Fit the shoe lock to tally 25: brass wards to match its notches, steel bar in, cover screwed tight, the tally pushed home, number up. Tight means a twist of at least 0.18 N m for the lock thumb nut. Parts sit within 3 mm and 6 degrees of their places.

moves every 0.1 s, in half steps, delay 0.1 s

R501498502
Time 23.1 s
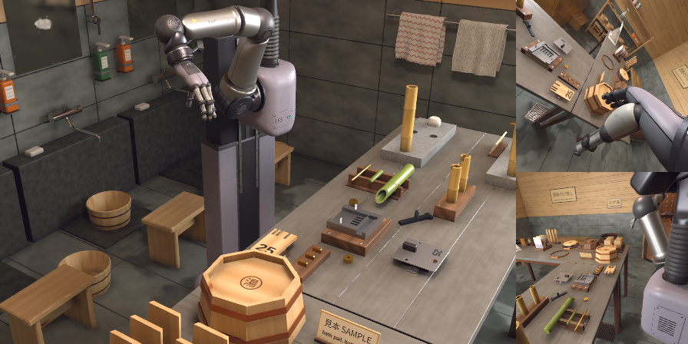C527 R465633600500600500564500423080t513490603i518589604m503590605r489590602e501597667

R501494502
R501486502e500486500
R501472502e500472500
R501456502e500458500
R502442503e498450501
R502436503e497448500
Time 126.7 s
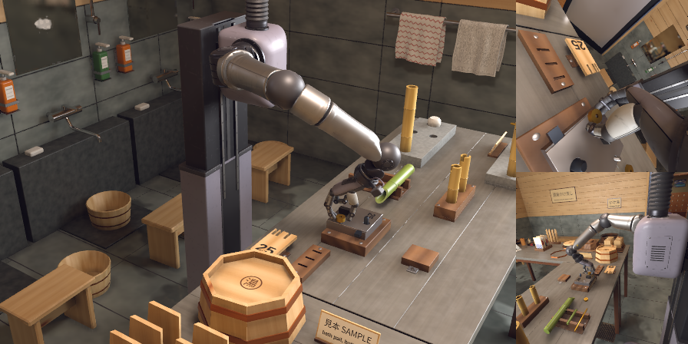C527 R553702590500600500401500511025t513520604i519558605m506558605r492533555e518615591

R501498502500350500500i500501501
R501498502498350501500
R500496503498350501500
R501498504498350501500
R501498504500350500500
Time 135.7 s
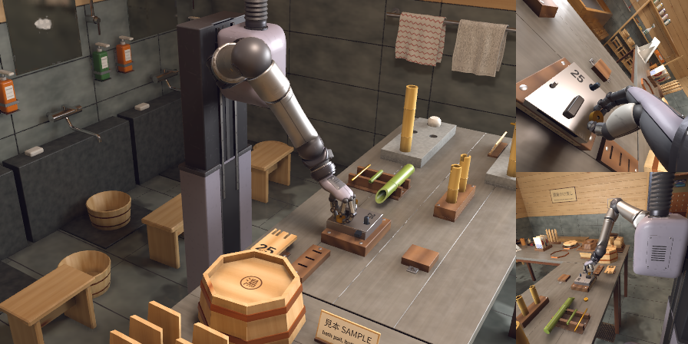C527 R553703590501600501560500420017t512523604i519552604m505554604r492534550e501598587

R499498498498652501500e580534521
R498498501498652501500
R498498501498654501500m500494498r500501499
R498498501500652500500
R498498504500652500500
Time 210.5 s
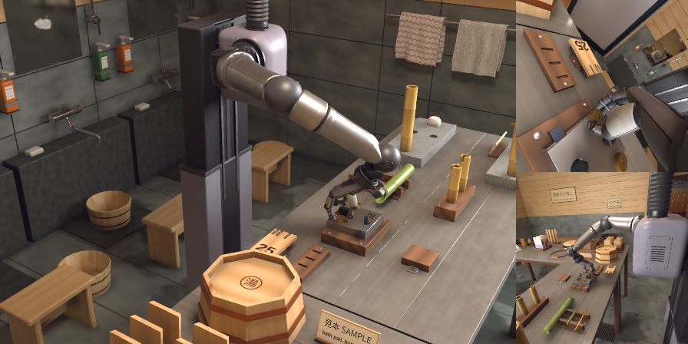C527 R553703590500600500404500529017t514525603i520555604m505555604r491534553e514620589

Rt502528487i498486496r500500498
Rt502525490i498488497m500487495r500500498
Rt501521492i499490497m501489496r500500498
Rt501519493i498491498m501490497r500501498
Rm501490496r500501498
Ri498491497r500501498
R500498503500506500500t500520493r500501498
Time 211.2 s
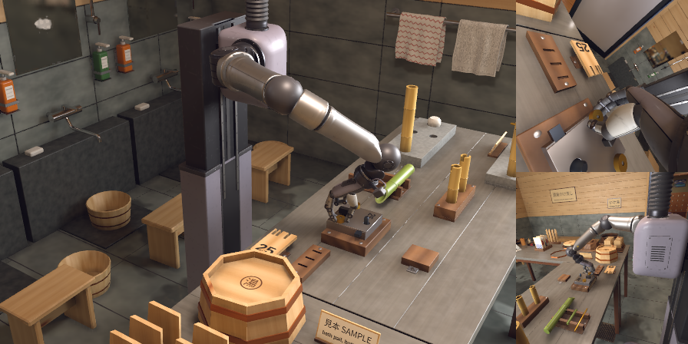C527 R553703590500600500404500528016t514525604i520554605m505555605r491535548e515620589

R500498503500514500500
R500498503500522500500
R500498503499528498500
R498498504499528498500
R501498504500528500500
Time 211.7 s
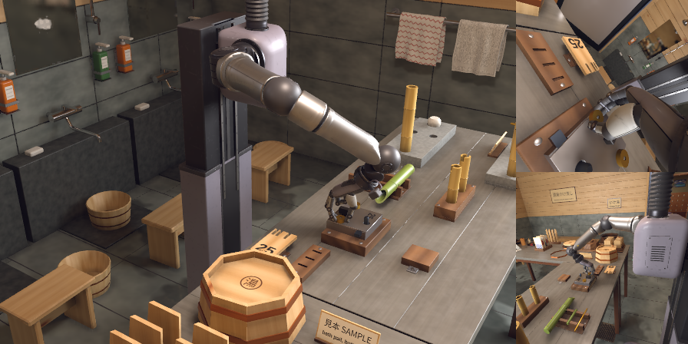C527 R553703590500600499409500542017t511524604i520553605m505555605r491536547e514621588

R501498504500528500500t504524490i498490496m500489495
R501498504500530500500t505528488i498489496m499487494
R501498504500530500500t506530486i498487495m499485493
R501498504500530500500t507530486
R500498507500528500500
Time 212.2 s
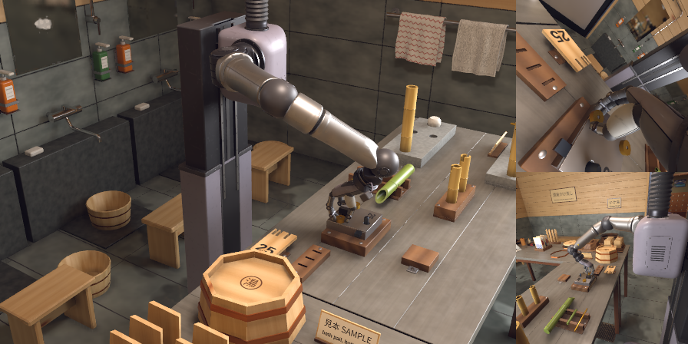C527 R553703589499600500420500560016t509525603i520553604m505555605r491536547e512622587

R500498507500528500500t509529486
R500498507500530500500
R502498506499530498500t511529486
R502498506500524497500
R502498506502516499500t513529486
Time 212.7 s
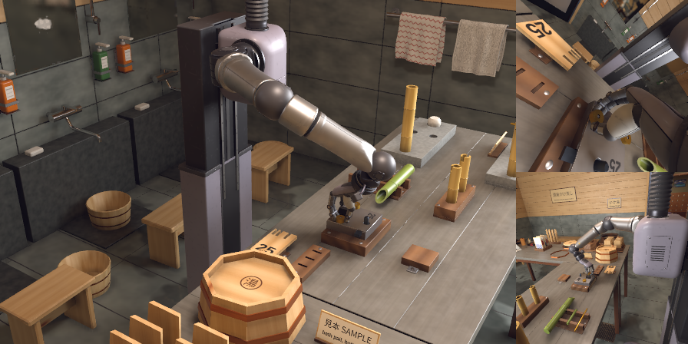C527 R552703589500600500434500575015t511526603i520552604m505555605r491536547e509622586

hold
Rt506528487m499484493
R503498508
R503498508499500498500
hold
hold
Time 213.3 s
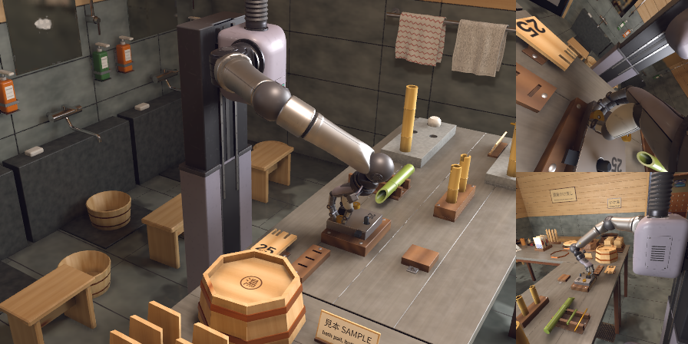C527 R552703589500600500436500577014t514526603i520551604m505555605r491536547e508622586

R503498508500510500500
R503498508500520500500
R502498506500526500500
R502498506500528500500
R503498508500528500500
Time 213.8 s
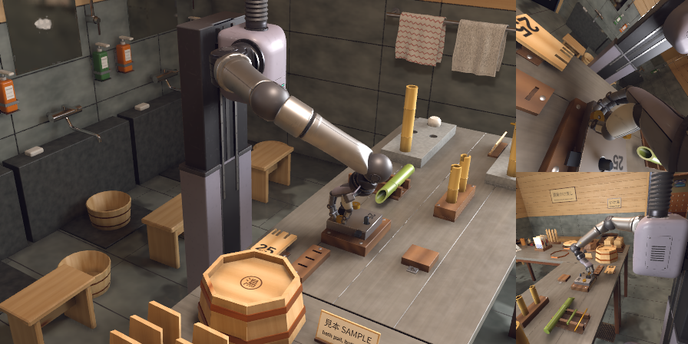C527 R552703589500600500444500583014t512526603i520551604m506555605r491536547e506622585

R503498508499526498500
R505498506499520498500
Rt509529487i498491497m499483492
hold
hold
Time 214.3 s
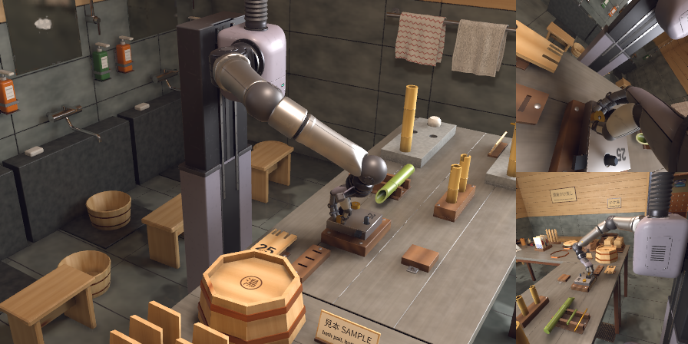C527 R552703589500600500456500590014t511526603i520550604m507556605r491536547e504622584

R505498506
Rt510529486i498491496m497483491
Rt506516495i499495498m498491496
Rt500501500i500501500m501500500
Rt500499500i500502500m501501500
Rt500498500i500503500m501502500
Rt500497499i500503500m500504500
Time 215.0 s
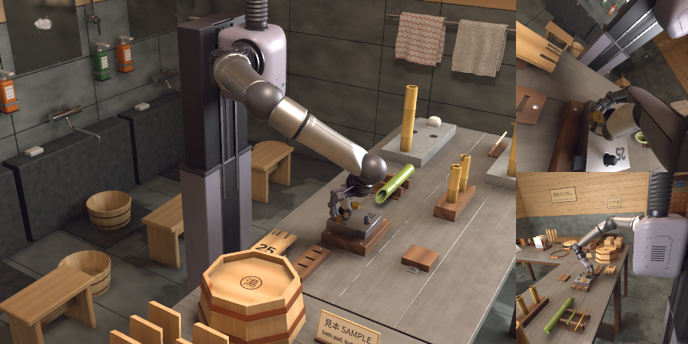C527 R552703590500600500457500590020t511523604i521553604m508557605r491536547e504622584

Rt500495500i500505500m499505500r500499502
Rt501495500i499507501m498503500r500499504
Rt502497501i499507501r500499504
Ri499503501r500499505
Rm499499500r500499504
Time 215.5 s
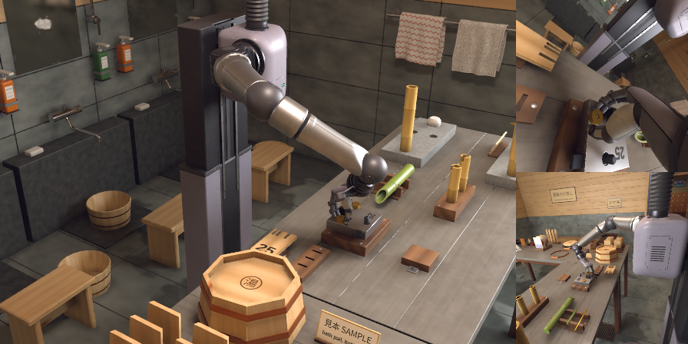C527 R553703590500600500457500590031t512518604i520561605m506561605r491535551e504622584

Ri500499500r500499504
hold
hold
R500486503t500498500i500503500m500503500
R496472501500494500500t500496500i500505500m500505500
R480464493500470500500t500495500i500505500m500505500
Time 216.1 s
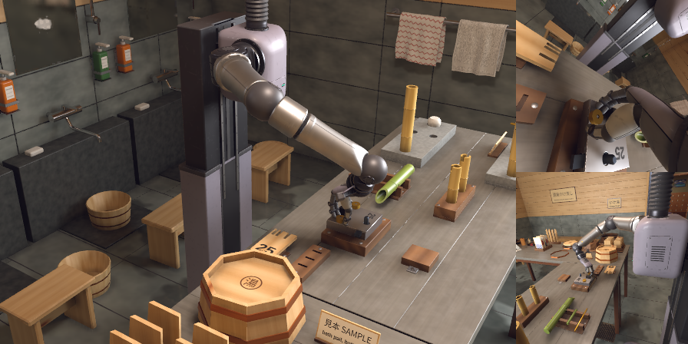C527 R553703590500600500457500590030t512518604i520561605m505561605r491534555e504622584

R461464484500440500500
R443474477500406500500t500495500i500504500m500504500
R435482473500382500500e485478496
R434490472500368503500t500494500i500505500m500505500e479480495
R438494474500364503500t500497500i500503500e474476495
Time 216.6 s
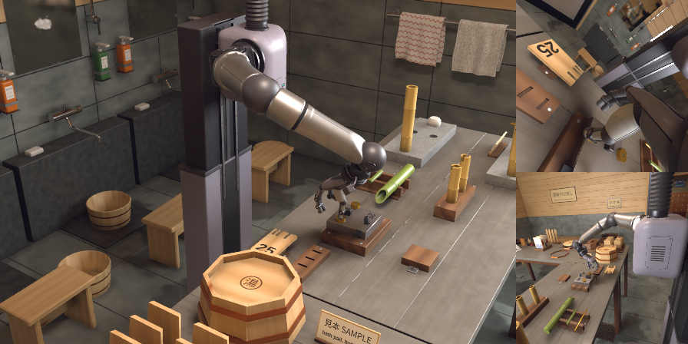C527 R544697586501600500420501560044t512511604i520568605m505568605r491534555e501617583

R444496474498362501500t500494500i500506500m500506500
R445498476500362500500t500497500i500503500m500503500
R446500478500362500500t500494500i500506500m500506500
R447500479498362501500i500503500m500503500
R450502480498362501500t501494500i500506500m500506500
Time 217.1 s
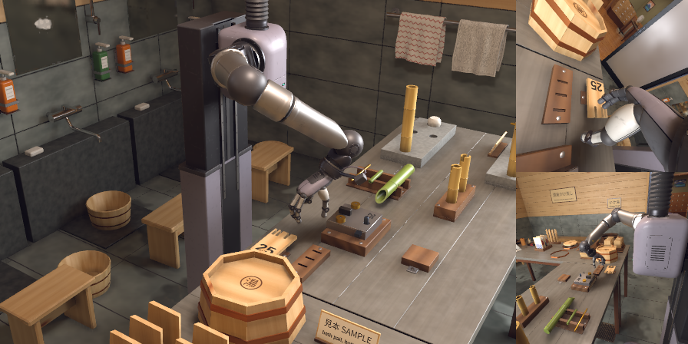C527 R530697580501600500411501454058t512504605i520575605m505575605r491534555e489610582

R451502481498366501500e371506501
R459502485500388500500t500494500i500506500m500506500
R470502490500412500500t500496500
R477502492498430501500
R480502493498438501500
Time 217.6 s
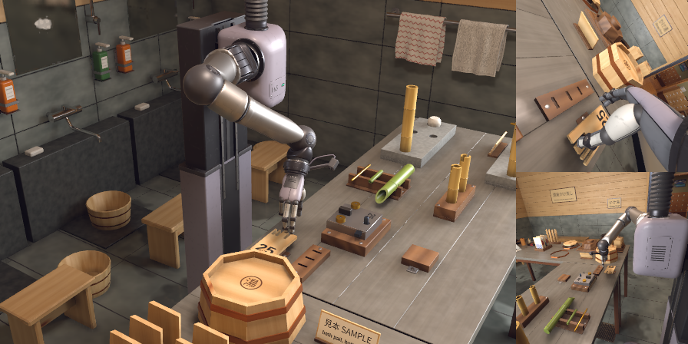C527 R521697576500600501476501403073t512496605i520582605m505582605r491534555e463614583

R480504493500438500500t500497500i500503500m500503500e350624563
R478506494502436499500e351644590
R470506490499436498500e366628609
R467504485496434501500e396584604
R463506483496428501500t500498499i500502499m500503500
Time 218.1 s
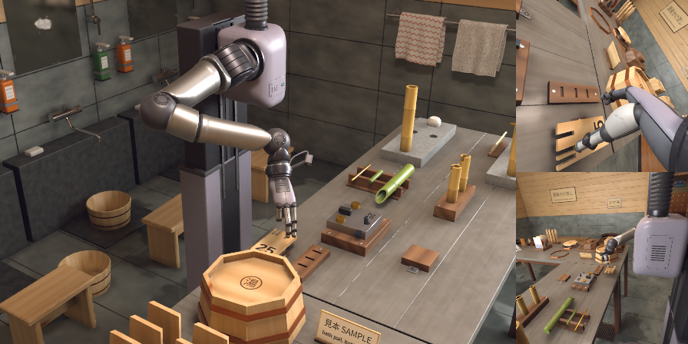C527 R516698574501600502523502403079t512493604i520586605m506585605r491534555e435637601

R452514478498412501500
R444520474498402501500
R449524475497414500500i500501500
R463524480496436498500
R482518486496462498500
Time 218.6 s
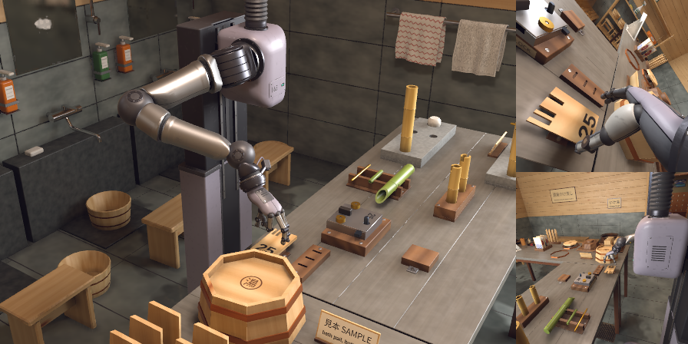C527 R506703570499600501575501434080t512491603i520588605m506588605r491534555e423633612

hold
hold
R501500502
hold
hold
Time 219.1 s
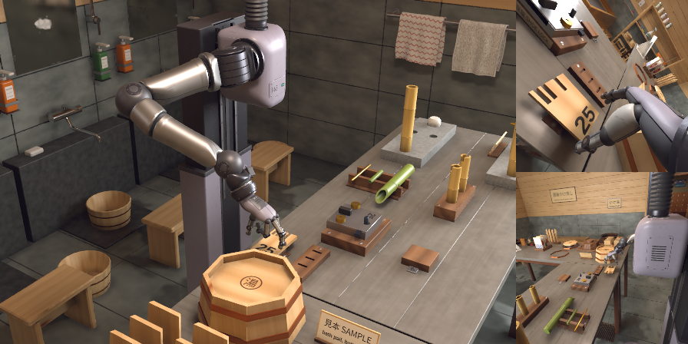C527 R504704568500600500582500443080t512491603i520588605m506588605r491534555e423631612

hold
hold
R504498502
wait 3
R503512500
R503524500
R503534500
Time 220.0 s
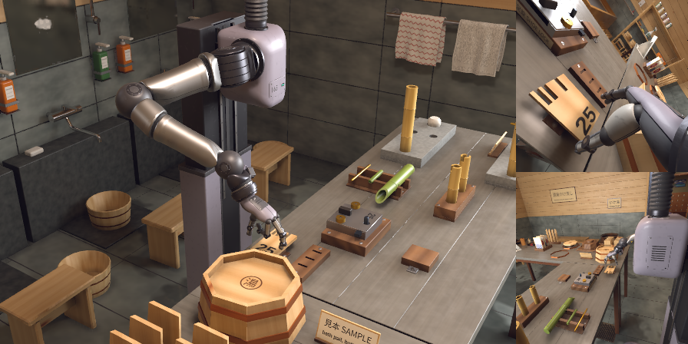C527 R504706568500600500582500443080t512491603i520588605m506588605r491534555e424632611

R501536502
R501532502
R501526502
R501518502
hold
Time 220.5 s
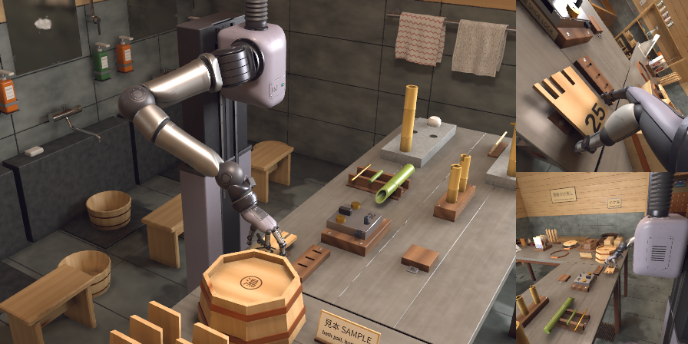C527 R504712568500600500582500443080t512491603i520588605m506588605r491534555e426633609

hold
Rt500507501i500496500m500495500
R503498500t500509501i500495500
Ri500495500m500495500
Rt500506500i500495500m500495500
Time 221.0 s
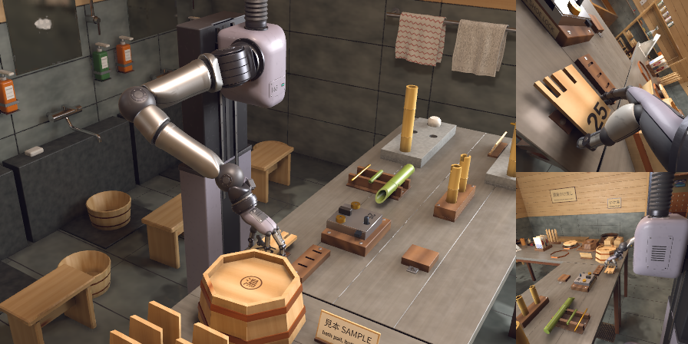C527 R505713568500600500582500443071t513499604i520583605m506583605r491534555e426633609

Rt500505500i500494500m500495500
Rt500506500i500494500m500495500
Rt500507500i500494500m500495500
Rt500502500i500499500m500499500
Rt501512500i500494501m500495500r500500499
Rt501522499i499489501m500491500r500500497
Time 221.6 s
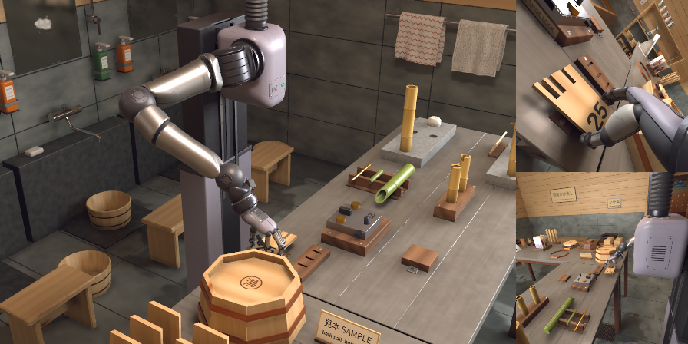C527 R505713568500600500582500443063t513503604i520578605m506578605r491534555e426633609

Rt502530497i499485500m500487499
hold
Rt502528496m499486498r500500498
Ri499485500r500500498
Rr500500498
Rm500487499r500500498
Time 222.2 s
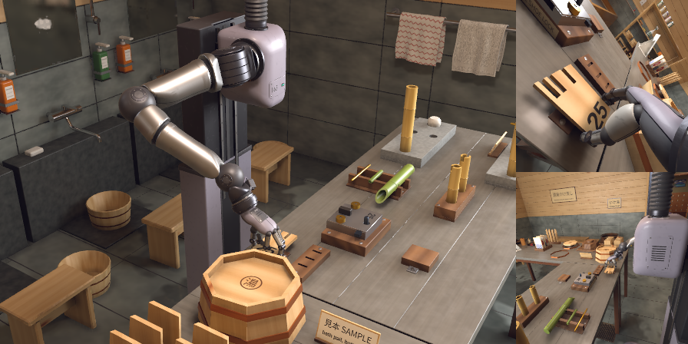C527 R505713568500600500582500443060t513504605i520577605m505577605r491534551e426633609

hold
Rr500501498e504494495
Re506482488
Re511474482
Rr500501498e512466479
R501498502e513470480
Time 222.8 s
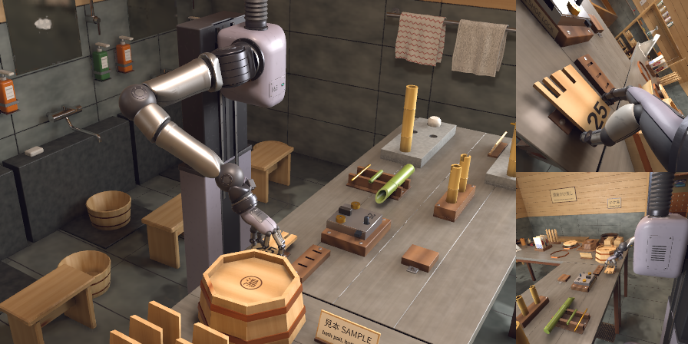C527 R504713568500600500582500443060t513505604i520577605m506578605r491535549e427630607

R501488502500504500500e506478491
R504474505500514500500e495492506
R507464517501544502500e482518523
R514460529501578502500e488540521
R525462551500610500500
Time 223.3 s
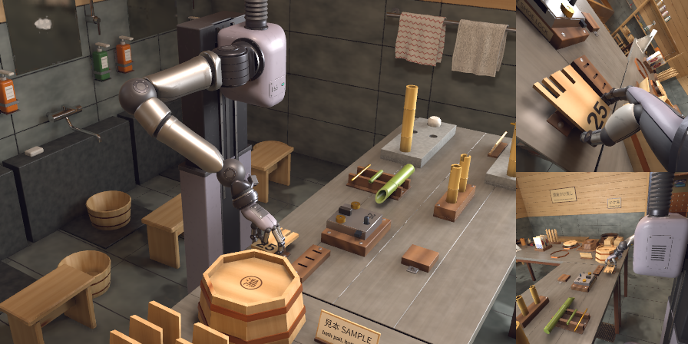C527 R505709570499600501573501432060t513505604i520577605m506578605r491535547e426629608

R535466564499624498500
R537472567496614498500
R532480563496596498500
R526486558497584500500
R525490564497580500500
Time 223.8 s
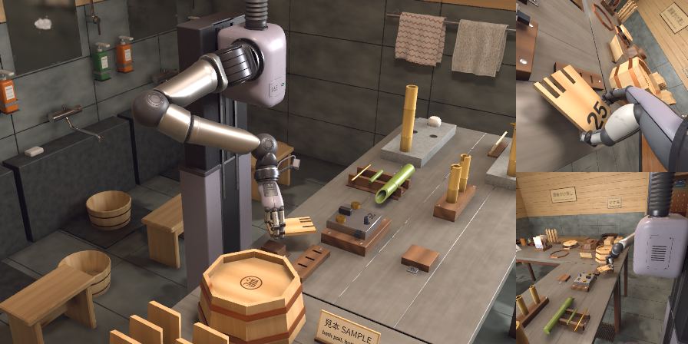C527 R512704582501600501509501400060t513505604i520577605m506578605r491535547e439630595

R535494584496584498500
R546502610496586495500
R555514631493576488500
R557524642490562480500
R551538634484542472500
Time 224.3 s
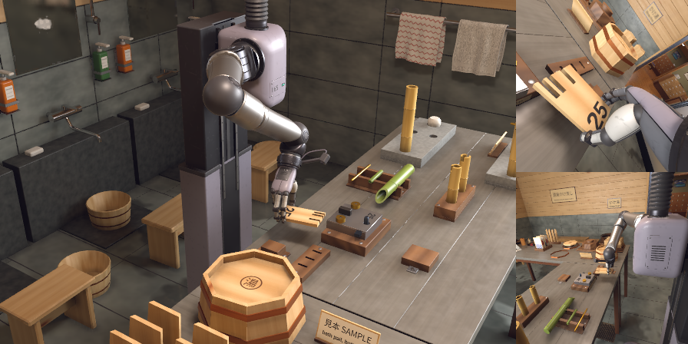C527 R521704602506600495448499415060t513505604i520577605m506578605r491535547e494620581

R542548614479524468500e658572560
R528552581479512468500e629556564
R520546547481506471500e596534556
R517530517489502481500e552514534
R518514497
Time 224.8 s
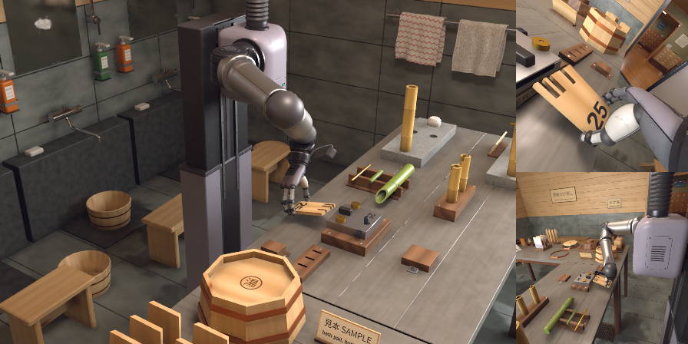C527 R529713620525594478435500424060t513505604i520577605m506578605r491535547e520631592

R512504493
hold
hold
hold
hold
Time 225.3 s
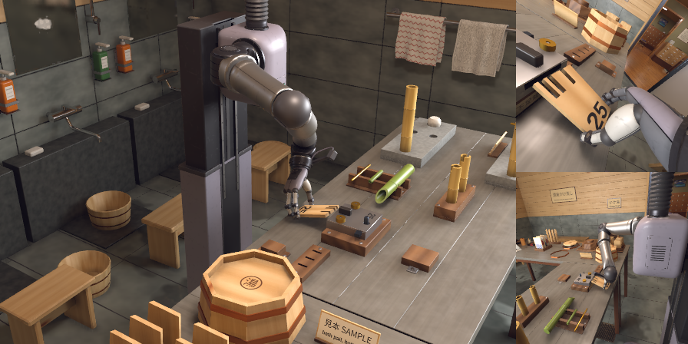C527 R531714619527594477435500424060t513505604i520577605m506578605r491535547e520630593

hold
hold
R498500501
hold
hold
R500498503
R500498503
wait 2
R503500500500502500500
R506502501500504500500
R506502501
R506504501500504500500
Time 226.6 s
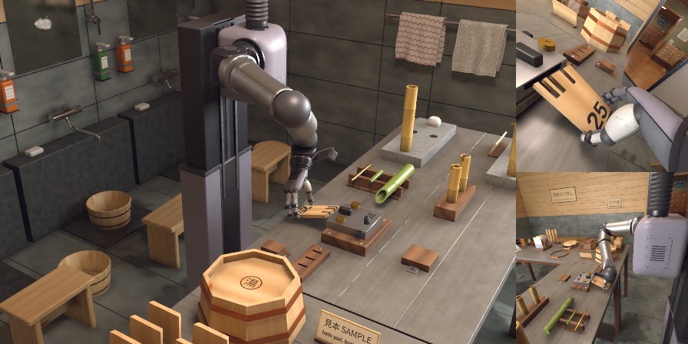C527 R532715619527594477434500425060t513505604i520577605m506578605r491535547e520630592

R507504500
R507504500
R506504498
R504504499501500502500
R506500501504500505500
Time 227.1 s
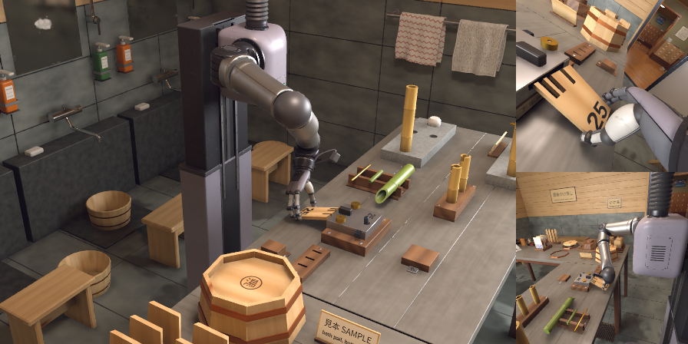C527 R533716619526594477433501426060t513505604i520577605m506578605r491535547e520631593

R506492505507500510500
R508488507508500511500
R509486508511500512500
R508486504512500513500
R506484501512498513500
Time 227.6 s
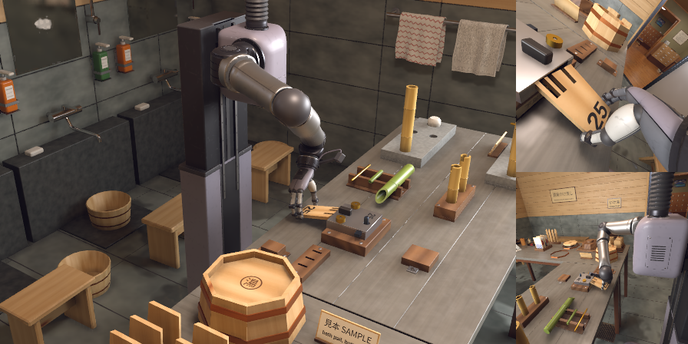C527 R534714620519597483433500426060t513505605i520577605m505578605r491535547e520628592

R504484499511496514500
R505482496511496514500
R506482491511492514500
R505482486511488514500t500527496r500501500
R503486488507490510500
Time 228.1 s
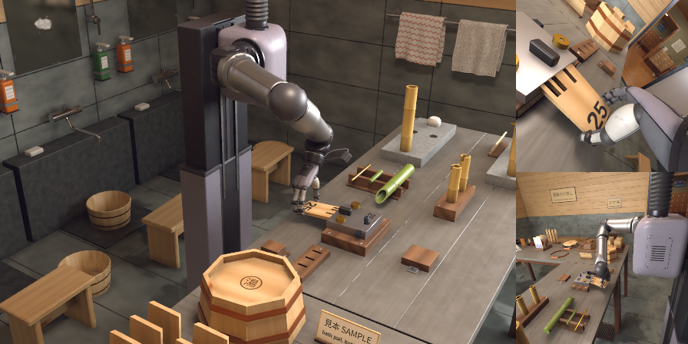C527 R535711618509599492436500423060t513505605i520577605m505578605r491536547e517624590

hold
hold
hold
hold
R506496495502496503500
R513492488505494506500
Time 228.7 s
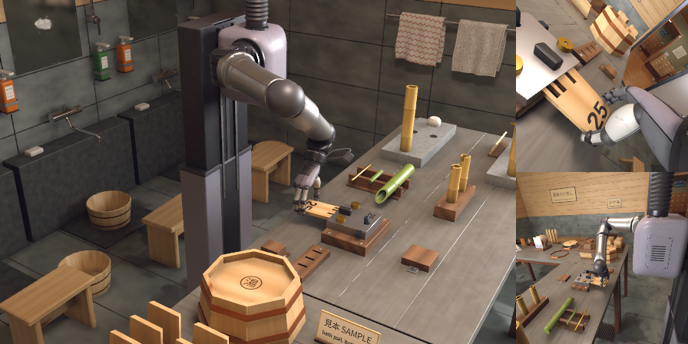C527 R535710617506600495439500421060t513505604i520577605m505578605r491536547e516623589

R517488483506494508500
R520488480506494508500
R528492477
R537496475
R543498474
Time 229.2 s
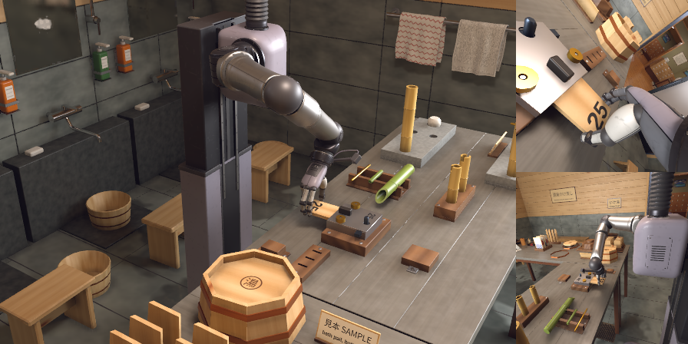C527 R540708612502600499441500419060t512505604i520577605m506578605r491536547e515620589

R544498472
R536498478
R527498485
R517498490
R514498492
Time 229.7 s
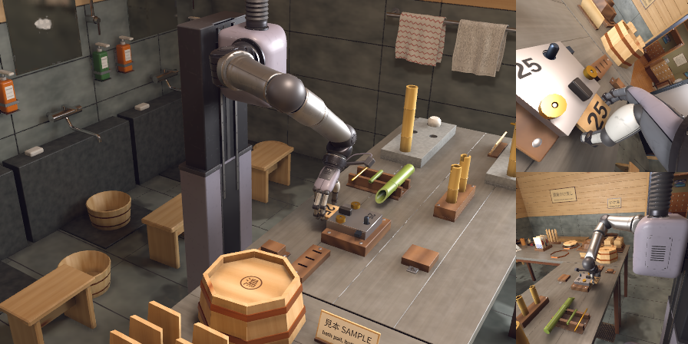C527 R547708608502600499441500419060t512505604i520577605m506578605r491536547e516619590

R511498494
hold
hold
R501498502
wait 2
Rt501514500i500492501m500493500
Rt499500500i500499500m500499500
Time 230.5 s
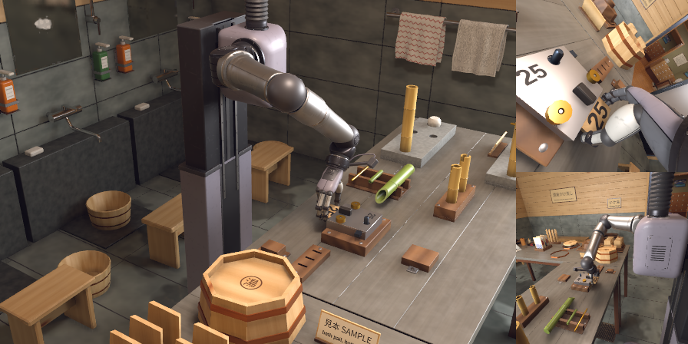C527 R548708607502600498441500419061t512504604i520577606m505578605r491536547e516619590

Rt500498500i500501500m500501500
Rt500498500i500503500m500503500
Rt500497500i500504500m500504500
Rt501491500i500508500m500508500r500499502
Ri500506500r500498505
Ri500502500m500503500r500498506
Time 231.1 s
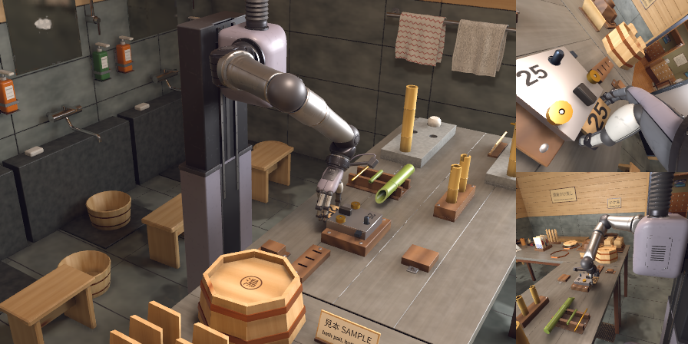C527 R548708607502600498442500419076t512496605i520585605m505584605r491536548e516619590

Rr500499505
Rm500499500r500500504
Rt500501500r500500503
hold
hold
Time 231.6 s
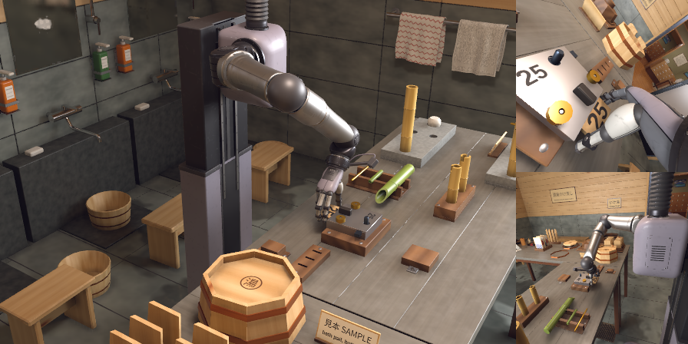C527 R548708607502600498442500419079t512493604i520585606m505586605r491534555e516619590

R498478501500502500500
R496456501500504500500
R485424496500514500500e463464483
R474404492500524500500
R465392486500534500500
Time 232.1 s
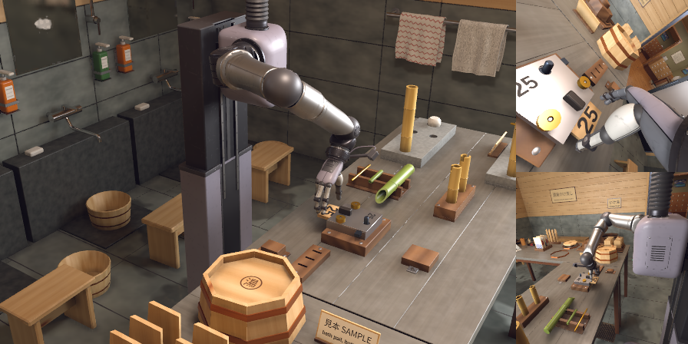C527 R546698606502600498436500423079t512494604i520585606m505586605r491534555e511614587

R462394486500536500500e439442485
R466412488498528501500e450442492
R475436493498518501500e463452497
R485462496498510501500
hold
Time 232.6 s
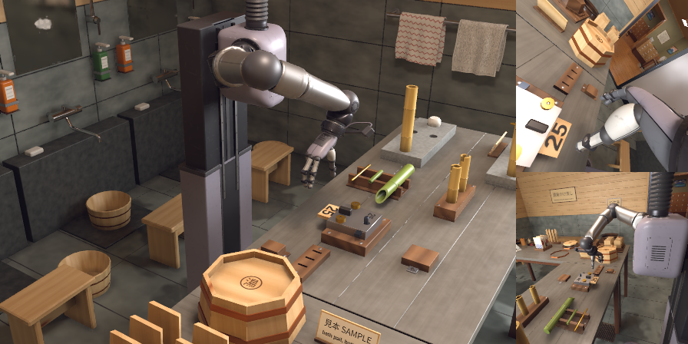C527 R540680603502600498423500436079t512494604i520585606m505586605r491534555e501603586

hold
hold
hold
hold
hold
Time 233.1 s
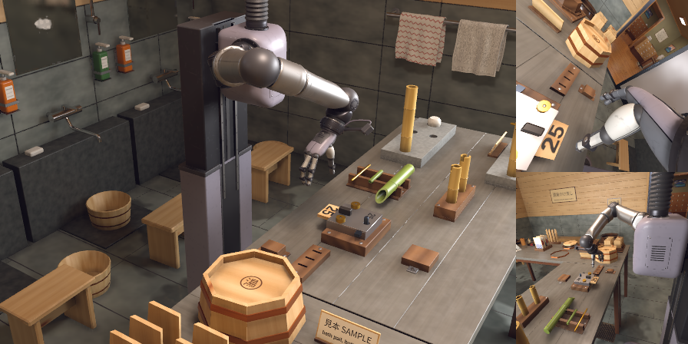C527 R539680603502600497422500437079t512494604i520585606m505586605r491534555e501603586

hold
hold
hold
hold
hold
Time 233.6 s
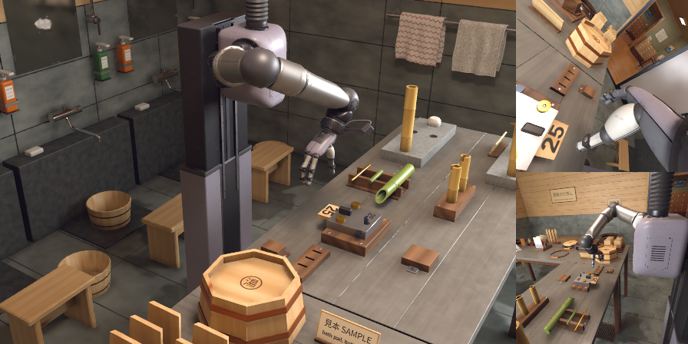C527 R539680603502600497422500437079t512494604i520585606m505586605r491534555e501603586

done
